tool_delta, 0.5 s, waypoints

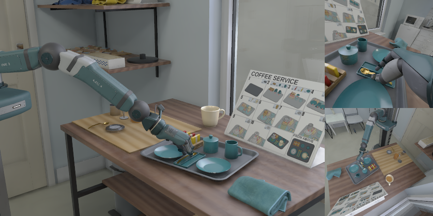R 78 554 1248, 37 87 32, 75 -7 -66, 6, tips 15 30 125, 16 59 126, 6 44 69. Base. Camera 586, -1 29 96, 100 2 0

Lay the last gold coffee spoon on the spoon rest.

R536385435505500491498t500503500i500502500m500500504
